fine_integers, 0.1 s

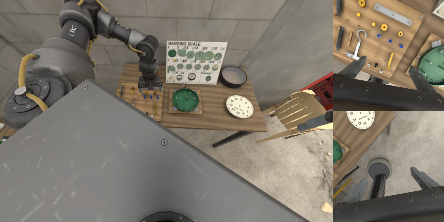R 422 -300 407, 0 0 -100, 0 -100 0, 110. L 401 360 152, -1 8 -100, 68 -73 -7, 110. Base. Head 34 63. Camera 102 36 724, 37 26 -89, 56 -83 0
42196,-30039,40749,-31415,12,14,11000,40126,35955,15153,-28522,-11161,-339,11000,0,0,0,5992,11008

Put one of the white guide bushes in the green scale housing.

42172,-30083,40783,-31416,11,-21,11000,35697,36477,14040,-30048,-7269,-37,11000,-6,0,0,5979,11001
